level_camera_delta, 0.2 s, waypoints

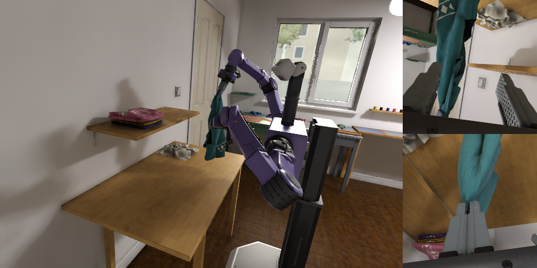R 118 127 1275, -34 94 -5, 76 24 -60, 4. L 103 266 1003, -11 46 88, -99 -1 -12, 70. Base. Camera 638, 2 29 96, 100 -7 0

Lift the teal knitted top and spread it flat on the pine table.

R500500500500500500499 B500500500
